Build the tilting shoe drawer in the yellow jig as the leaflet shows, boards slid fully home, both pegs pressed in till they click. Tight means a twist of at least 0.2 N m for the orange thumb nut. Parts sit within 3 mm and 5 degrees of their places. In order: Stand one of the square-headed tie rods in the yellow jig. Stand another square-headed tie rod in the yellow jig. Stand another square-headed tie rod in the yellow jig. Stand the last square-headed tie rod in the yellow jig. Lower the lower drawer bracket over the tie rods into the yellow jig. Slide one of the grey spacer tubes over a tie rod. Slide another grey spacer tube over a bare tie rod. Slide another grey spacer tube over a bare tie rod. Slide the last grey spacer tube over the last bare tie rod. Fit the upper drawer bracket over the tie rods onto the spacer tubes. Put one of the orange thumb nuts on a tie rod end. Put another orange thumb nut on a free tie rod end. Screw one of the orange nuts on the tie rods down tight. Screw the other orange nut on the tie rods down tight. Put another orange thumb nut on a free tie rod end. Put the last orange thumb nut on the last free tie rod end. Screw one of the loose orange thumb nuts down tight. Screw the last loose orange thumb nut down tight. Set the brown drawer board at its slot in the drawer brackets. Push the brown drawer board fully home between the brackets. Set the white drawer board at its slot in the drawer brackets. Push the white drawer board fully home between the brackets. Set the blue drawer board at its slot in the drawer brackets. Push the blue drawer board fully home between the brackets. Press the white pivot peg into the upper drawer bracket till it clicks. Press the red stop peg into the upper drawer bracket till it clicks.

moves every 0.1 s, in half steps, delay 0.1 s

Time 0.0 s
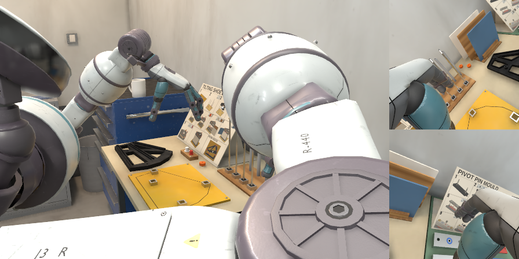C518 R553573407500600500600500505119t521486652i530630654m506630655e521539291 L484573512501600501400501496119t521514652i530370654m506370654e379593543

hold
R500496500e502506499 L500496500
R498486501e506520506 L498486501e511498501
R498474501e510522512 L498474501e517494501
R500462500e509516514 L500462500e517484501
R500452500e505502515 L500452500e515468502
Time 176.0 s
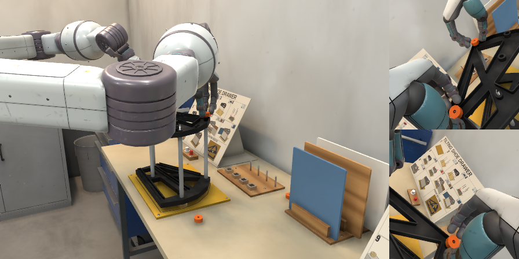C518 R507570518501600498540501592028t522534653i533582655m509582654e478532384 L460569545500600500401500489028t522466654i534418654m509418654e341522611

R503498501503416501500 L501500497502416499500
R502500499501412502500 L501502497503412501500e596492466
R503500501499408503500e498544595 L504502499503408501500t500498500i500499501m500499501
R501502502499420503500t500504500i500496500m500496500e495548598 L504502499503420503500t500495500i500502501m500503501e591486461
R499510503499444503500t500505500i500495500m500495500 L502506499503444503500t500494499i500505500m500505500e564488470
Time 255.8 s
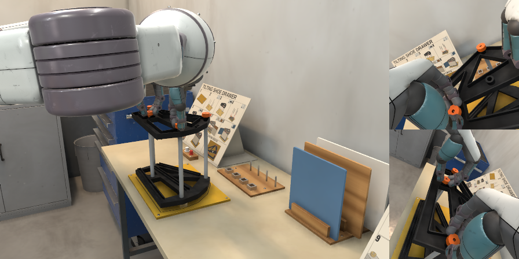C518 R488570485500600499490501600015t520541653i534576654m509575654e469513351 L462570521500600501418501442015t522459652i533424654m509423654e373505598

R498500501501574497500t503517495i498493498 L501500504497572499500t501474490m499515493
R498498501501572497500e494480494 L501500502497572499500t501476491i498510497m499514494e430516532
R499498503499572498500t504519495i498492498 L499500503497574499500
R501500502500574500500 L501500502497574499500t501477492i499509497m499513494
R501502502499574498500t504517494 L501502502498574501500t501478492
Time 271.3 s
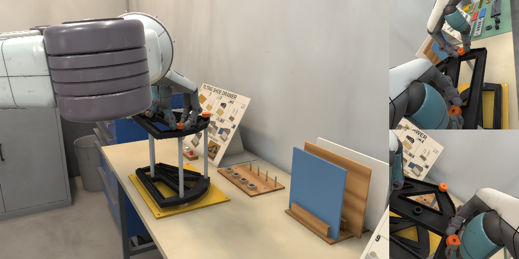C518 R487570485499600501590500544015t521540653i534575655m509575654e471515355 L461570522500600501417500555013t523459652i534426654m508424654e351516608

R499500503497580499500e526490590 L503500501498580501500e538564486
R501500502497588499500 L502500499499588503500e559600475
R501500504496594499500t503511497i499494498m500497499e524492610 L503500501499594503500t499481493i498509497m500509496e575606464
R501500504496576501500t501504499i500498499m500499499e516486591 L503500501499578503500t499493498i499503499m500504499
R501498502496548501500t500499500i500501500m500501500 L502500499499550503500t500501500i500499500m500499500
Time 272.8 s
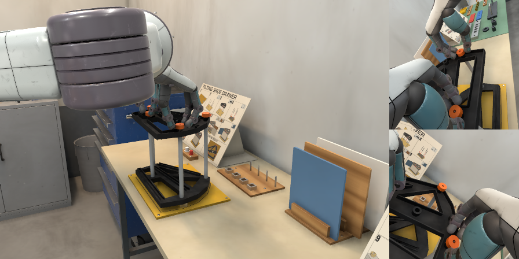C518 R487570485500600498584501554027t521534653i534582655m509582654e472512357 L462569522500600500411500545024t522464652i534420654m508419654e352531608

R501500497503416501500e479510452 L501498497501418497500t499501501
R501500497503420501500 L501500497502420499500
R504498499503422503500 L501500497502422499500
R504502499503422503500 L501502497502422499500
R504500501503422503500 L502500499503422501500i500499501
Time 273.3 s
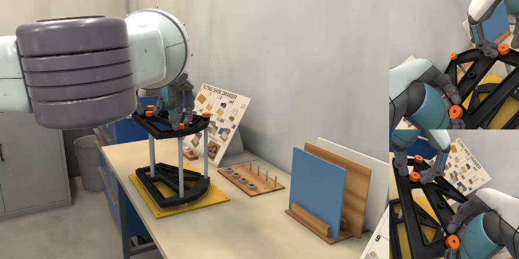C518 R487570485501600499529501596028t521534653i534582655m509582654e467515347 L462569522501600499402501478027t521466653i534419654m509419654e359531605

R503502501501424502500e514540523 L502500499503424501500e580496460
R501500502501426502500e518560536 L501500497503426501500m500499500
R500502500501430502500e519578547 L501502497503430501500
R501502502501432502500e518582557 L502500499503434501500e570500455
R500504500499436503500t500501500i500498500e517564562 L502502499503436503500t500498500i500503500m500501501e561462462
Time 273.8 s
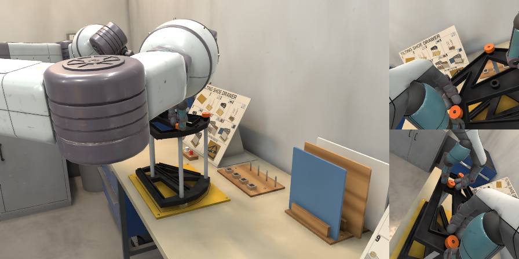C518 R488570485501600500467500595028t521534653i534582655m509582654e470527353 L462569522501600499434500425028t521466653i534418655m509418654e376531597

R500504500499446503500t500505500i500495500m500496500 L502504499503446503500t500495500i500506500m500504501e549432470
R500504500498462501500i500495500 L500502500503462501500t500495500i500506500m500505500e531422480
R498504501498488501500t500504500i500495500m500496500 L497502499503490501500t500498500i500502500m500503500e508434493
R496502501498516501500i499498499m500499500 L497500499503516501500t501493498i499504498m500503498e485442511
R498500501498550501500t502515496i498492498m500494498 L498500501500548500500t502481494i499509497m499508496e456460528
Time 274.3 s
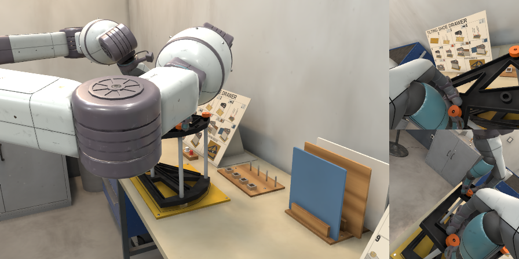C518 R488571485500600500440500580019t521538653i534577655m509578654e473535363 L462570522501600500460500408020t521462653i534423655m509422655e386518591

R497500499500578500500t503527490i498487495m500489495e480474435 L498500501498576501500t503471489i498515495m499513494
R497498499502590499500t504530488i498485495m499487494 L496498501498590501500t503471488i498515494m499513494
R496498499502588499500m499487494 L497498503499590498500t502471489i497515495m500515494
R498498501502584499500t505529489i497485495m499485494e484472461 L499496503497586499500m500514494
R501498502501582497500t506528489m500486494e490462474 L499498504497584499500
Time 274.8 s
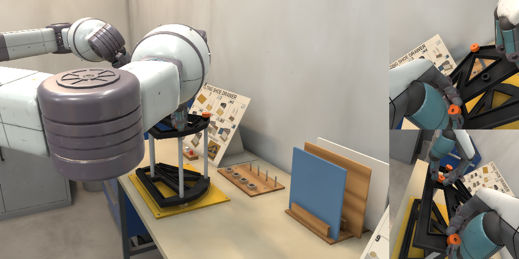C518 R488571485499600499502501600013t520543652i534575654m508576653e469531350 L462570522500600501412500452013t523458652i534425654m508424653e370514600

R499498503501582497500t506526490i497486495m500487495 L499498503497582499500t500474490i498514495m500512495
R498498501501580497500t505524492i497488496m500489496e502478508 L499498503497580499500t500477492i498512496m500510496
R498498501499580498500t504521493i498489496m500490496 L501498502497580499500t499480493i498511496m500509496
R501498502499578498500t504519494i498490497m500491496 L503498503497578499500t499482494i498510497m500508497
R499500503499578498500t504517495i498491498m499492497e521492548 L501498502496578499500t499483494i498509497
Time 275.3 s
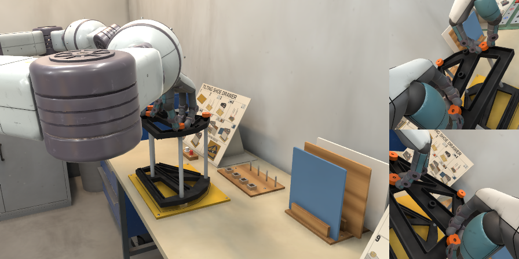C518 R487571485500600499566501575014t520542652i534575654m509576654e468524349 L461570522500600502402500519014t523459652i534425654m509424654e354517607

R499498503499576498500t504514496i498493498m499493497 L501498504496578501500t499484495i499508497m500507497
R501498502497578499500t504513496m500494498 L503498501498578501500t498485495
R501498502497578499500t503512497i499493498m500495498e528492581 L503498501498578501500
R501498504497580499500t503511497i499494498 L502498499498582501500t498483494m500508497e538562486
R501498504497588499500 L503498501498590501500t499482494i498509497e559600473
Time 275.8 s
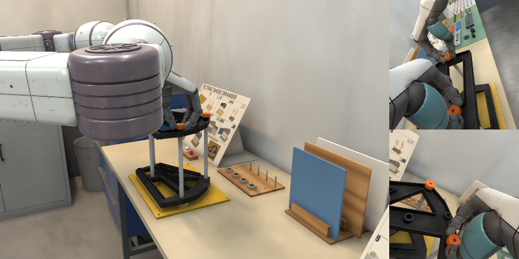C518 R487571485500600501598500518015t521541653i534575655m509576654e474523363 L462571523501600501434500575014t522459653i534426654m509423654e352521608

R501500502496592501500t502509497i499495498m500496498 L503500501498594501500t499485495i498507498m500507497e575608460
R499498503496574499500t501503499i500498499m500499499e516488585 L503500501498576501500t500494498i499503499m500503499
R498498501496550499500t500499500i500501500m500501500e510472558 L500500500501550502500t500501500i501500500m500500499
R497498499497524499500 L497498499501524502500i500499500m500499500
Rt501500500i500501500m500501500 Lt499500500m500499500
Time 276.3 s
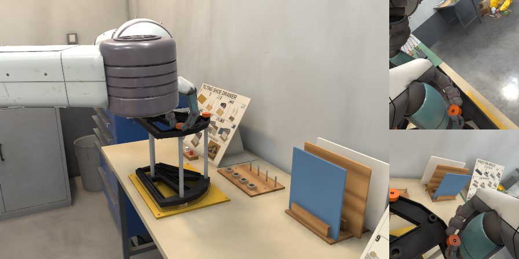C518 R488571486500600500591500459017t520539653i534576654m508577654e478521383 L462571523501600500489500599016t523461653i535425654m509423654e366539602

R500498500498502501500t501500500i500501500m500501500 Lt500501500i500499500m500499500
Rt501498500i500503500m500503500 Lt500502500i500498500m500497500
Rt500496500i500505500m500504500 Lt500503500i500496500m500496500
Rt500496500i500504500
R500498500500492500500i500503500e498482494 L499498498500494500500t500502500m500499500
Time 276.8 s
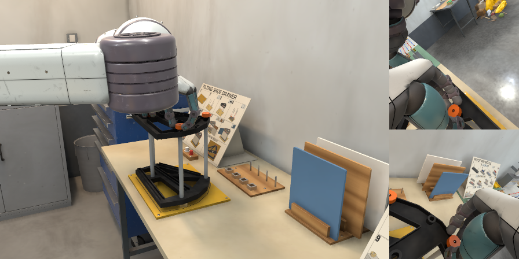C518 R488570486500600499591499458025t521536653i534580654m508581654e478520384 L462571523501600500490500599023t522463653i535421654m509419654e367539601

R498496501500482500500e496460480 L501494497500484500500
R497494499500460500500t501500500i499500500e491458459 L499494498500460500500t499502500i499499500
R497496499501434502500e486474427 L499496498502432499500e448478527
R499498496501414502500 L496498499502414499500e436470530
R499496496503408501500e476520396 L497496497499410498500i500499500
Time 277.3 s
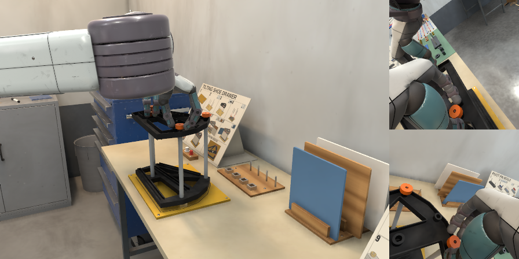C518 R487570486500600499599500490027t521534653i533582654m508582654e477513377 L462570523500600501458499591027t522466653i534419654m509418654e362537604

R501498496503410501500 L499498498499412498500
R501504496503414501500 L499502498499414498500e467470515
R504502499503418501500 L502500499499416498500e480464510
R502500499503420501500 L500500500499418498500
R501498497503420501500e477506446 L499500498499420498500
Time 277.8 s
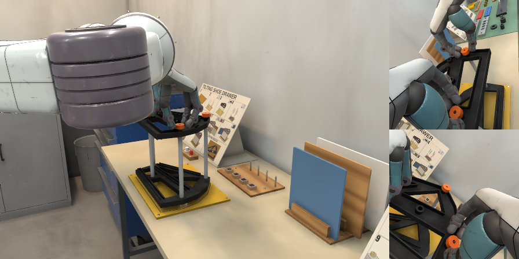C518 R487570486500600498580501560027t521534653i533582654m508582654e471517356 L462569522500600500408500538027t521466653i534418654m509418654e352529608

R501498497504420501500 L499500498501420497500
R503500497503420501500 L502500499502420499500
R504504499503420503500 L501502497502420499500
R504502501503420503500 L504500499503420501500e574490468
R504500501503420501500 L502500499503420501500
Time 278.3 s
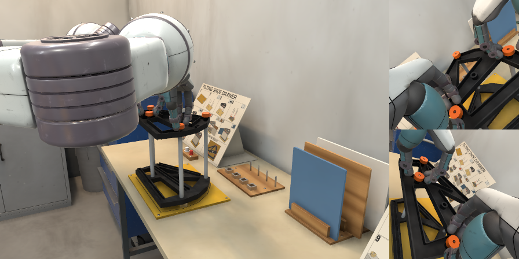C518 R487570485500600499523501597027t521534653i533582654m508582654e468519347 L462569522501600499404501472027t521466653i534418654m509418654e360527605

R503500501501418502500e516556537 L502500499503418501500
R503500501499410503500e522594562 L501502497504410501500
R501504502499406503500e524604583 L502502499504406501500i500501500e597492440
R503506501501422502500t500504500i500496500m501497500 L504504499503422501500t500497500i500504500m500503500e576468449
R502508499499448503500m501496500 L502506499503448503500t500496500i500505500m500504500e547448469
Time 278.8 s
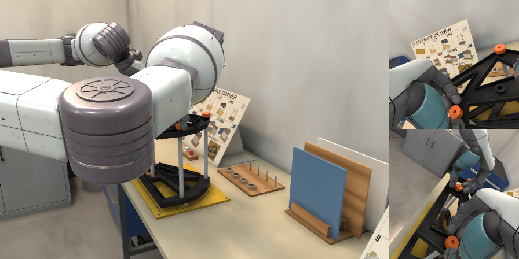C518 R488570485501600500451500587027t521534653i533582654m509582654e471535358 L462570522502600499449500414027t521466653i534418654m509418654e380526594

R497502499498482501500t500504500i500495500 L498502501503482503500i500505500e519440486
R496500499498512501500t500504500i500499500m500496500 L496498499503512501500t500497500i500504500m500504500e491442505
R496500499498546501500t501507498i500496499m499497499 L496498501500546500500t500501500i500499500m500499500e455456531
R498500501500574500500t502518494i499492497m499493497e480476437 L498498501500574500500t501492498i499504499m500503499
R497500499500590500500t504528489i498486495m499488494 L496500501500590500500t502479493i498510496m500509496
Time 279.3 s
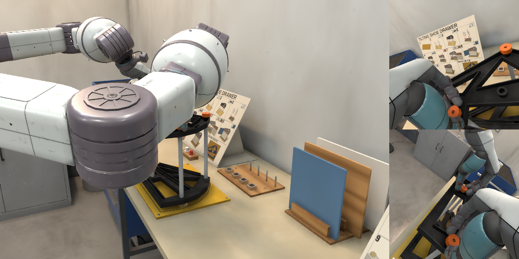C518 R488571485500600499456501590017t521540653i534577654m509577654e472538361 L462570522500600500445500417020t522463653i534423655m509422654e383514593

R496498499501590497500t504529489i497485495m499488495 L496498501499592498500t503469488i498515494m499515493e407524557
R496498501501588497500t505528489i497484495m499487495 L497498503497590499500t502472489i498514495m499514494
R499498503501586497500t505528489e490468474 L499498504497586499500t502472489i498514495m499514494
R499498503502584499500 L499498504497584499500
R499498503501580497500m500489495e503476501 L499496503496582499500
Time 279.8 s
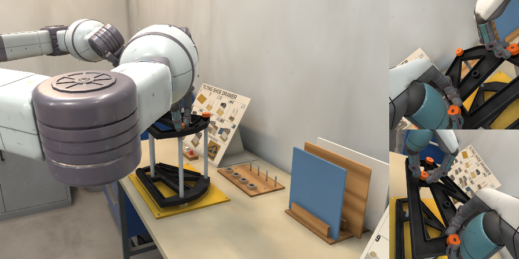C518 R488571485500600499530502595013t520542652i533576654m508575653e468531348 L462570522500600502402500478013t523458652i534426654m508424653e363517604

R498500501501580497500t505525491i498486495m500490495 L499498503496580499500
R499498503499578498500t505523492i498487496m500491496 L501498502497578499500e461506514
R501498502499578498500t505522493i498488496 L501498504497578499500
R501498502499578498500t505520493i498489496m500492497e525492559 L501498504497578499500t501473490
R501498502499578498500t505519494m500493497 L503498501496578501500
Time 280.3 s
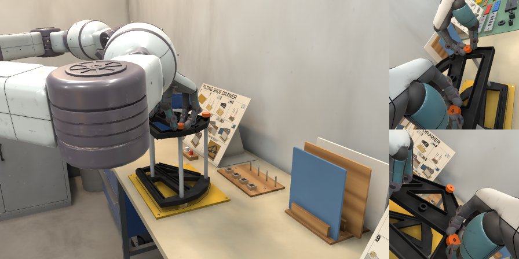C518 R487571485499600500583501556014t520542652i534576654m508575653e470528353 L461570522500600501410500544013t523458652i534426654m508424653e351518608

R499498503497578499500t504518494i498490496 L503498501498578501500
R501498504497582499500e526496590 L503498501498582501500t500475491i497513496m500513495e539560486
R501498504497590499500t504519494 L503498501498588501500t500476491i498512496m500512495e557596474
R501498504497594499500t503516495i498491497m500494497e523492606 L503500501498594501500t500481493i498510497m500510496e575606460
R499500503496576499500t501506498i499496499m500498499e516470585 L503500501499576503500t500492498i500504499m500504499
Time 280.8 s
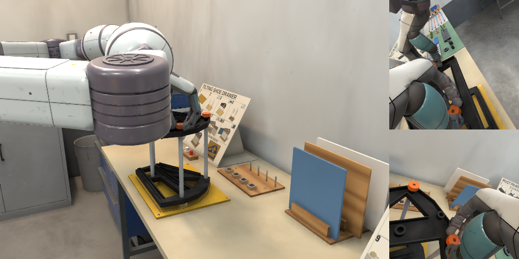C518 R487570486499600501600501496014t521541652i534576654m508575653e476528372 L462570523501600501453500588013t523458652i534426654m508424654e357530606

R501498502496548499500t501500500i500501500m500501500e509444556 L502498499501550502500t501500500i500499500m500500499
R499494498497514499500t501500500e502436514 L499496496501514502500t500500499m500499500
R499492496499486498500t501500500i500501500m500501500e496438487 L497494497500486500500t499500499i500499499
R499492498500450500500t501500500i500501500m500501500e490456447 L497494499500450500500t499500500m500499500
R499494498500424500500t500498500i500503500m500503500e483480419 L498496501500424500500t499501500i500497500m500497500e442476529
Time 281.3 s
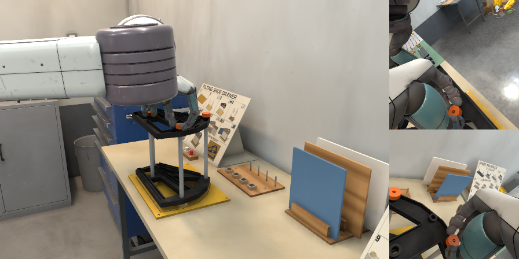C518 R488570486500600500595499468018t521539653i534578654m508577654e478517382 L462570523501600500479500598018t523461652i534424654m508422654e365538602

R499498496501410502500i500503500m500503500 L497498499500410500500t500502500i500497500m500496500
R499498496503410501500t500498499i500502500m500503500e475524401 L499496496499410498500i500497500
R501500497503412501500t500498500m500501500 L499500496499412498500m500499500
R501502497503414501500 L500502500499416498500t500501500m500501500e476464510
R504500499503418501500t500498501i500501501m501501501 L502498499501418497500t499502501i499499501
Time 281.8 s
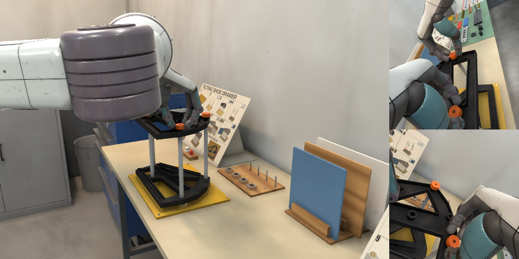C518 R487570486500600498591501541024t521536652i534581654m508581654e473517362 L462570522500600500418500558023t523463652i534420654m508418654e353532607

R503498497503420501500 L500498500501420497500i499498501m501500501
R501502497503420501500i500501500e479510452 L499502496502420499500t499502501
R501500497503420501500 L501500497502420499500i500499500
R504500499503420501500 L501498497502420499500m500499500e555490481
R504502499503420503500e497516490 L502502499502420499500
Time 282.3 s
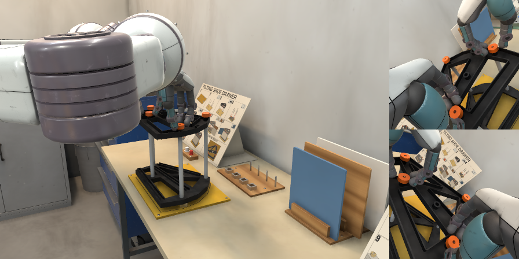C518 R487570485501600498544501590027t521534653i534582654m509582655e468519348 L462569522500600500400500493027t522466653i533418654m509419655e356527607

R504500499503420503500 L502500499502420499500
R504496501503420501500e510536524 L502498499503420501500
R503502501501416502500e519574547 L501502497503416501500
R501504502499408503500e523604573 L502502499504408501500
R500508500499410503500t501503500i500498500m500497500e524594583 L504506499503410503500t500497500i500502500m500503500e591488442
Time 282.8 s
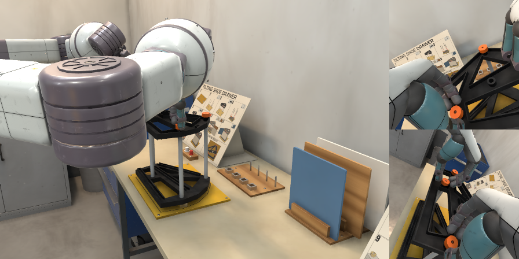C518 R488569485501600499483501599027t521534653i534582654m509582655e469527351 L462569522501600498423500436028t522466653i534418654m509418655e373526599

R503504501501430502500t501505500i500495500m500495500 L504502499503432503500t500494500i500504500m500505500e564458457
R502504499499458503500m500495500 L500504500503458503500i500504500m500505500e538448473
R497500499498480501500t500504500i500495500m500496500 Lt500496500i500505500m500504500
R496500499498494501500t501508498i499497499m500496498 Lt500492497i500503499m500503498
Rt502520493i498492497m499491496 Lt501483494i499506497m500507496
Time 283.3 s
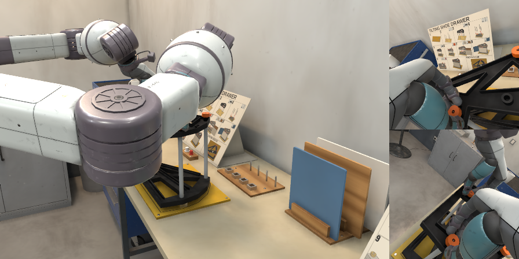C518 R488571485500600500437500577018t521538654i534577655m509577655e473539365 L462570522500600500464500407019t522462654i534423655m509422655e386520590

Rt503529489i498488495m499488494 Lt501482494i499506497m500507496
Lt502480493i498508497m499509496
Rt503528489i498486495m499487494
Lt502480493m499510496
R496498501t504529489i497485495m499486494 Li499509498
